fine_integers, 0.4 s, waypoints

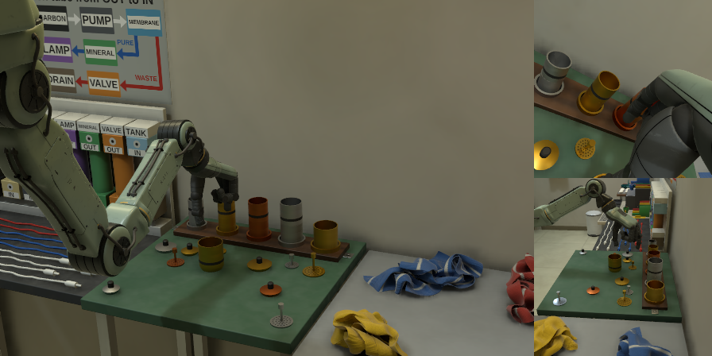R 694 168 122, 1 0 -100, 100 2 1, 53, tips 20 6 148, 20 105 150, 8 53 90, -13 48 79. Base. Camera -595 -1107 895, 71 61 -36, 64 -77 -4
69405,16782,12224,21920,22474,89,5342,1959,641,14847,1990,10505,15026,820,5281,8956,-1331,4835,7949,0,0,0

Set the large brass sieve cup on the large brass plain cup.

64508,14160,9410,22054,22408,-24,5339,1957,598,14851,1994,10527,15025,821,5293,8921,-1334,4832,7924,12,0,0
